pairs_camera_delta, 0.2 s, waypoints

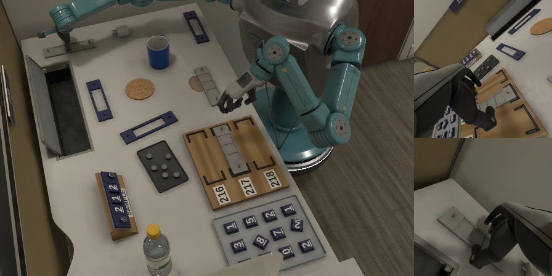R -516 -346 1796, 0 62 79, -33 -74 58, 35, tips 15 12 111, 16 81 112, 6 44 74. L 88 -89 1449, 0 62 79, 88 -38 30, 36, tips 15 -12 112, 15 -82 113, 6 -44 74. Base. Camera 1228, 0 -62 -79

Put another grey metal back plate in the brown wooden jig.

R: position x=+3 y=+5 z=+5 rotation rx=+0.0 ry=+0.0 rz=+0.7 grip=+1 thumb thumb_x=+0 thumb_y=+0 thumb_z=+1 index index_x=+0 index_y=+0 index_z=+1 middle middle_x=+0 middle_y=+0 middle_z=+0 | L: position x=+0 y=+0 z=+0 grip=+1 thumb thumb_x=+0 thumb_y=+0 thumb_z=+0 index index_x=+0 index_y=+0 index_z=+0 middle middle_x=+0 middle_y=+0 middle_z=+0 | base forward=+0 left=+0 turn_left=+0.0
